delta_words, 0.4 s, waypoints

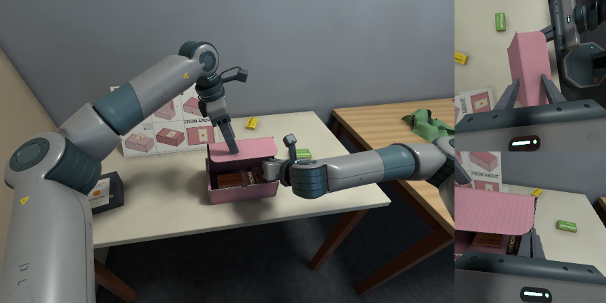R 145 498 491, -11 59 80, 99 2 12, 2. L 10 398 476, 29 96 4, 14 0 -99, 59. Base. Camera 624, -1 68 74, 100 1 0

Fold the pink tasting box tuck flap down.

R right 47 down 7 near 31 tipnear 6 ccw 1 tipleft 1 open 58 L left 1 down 3 tipaway 0 open 1 B500500500
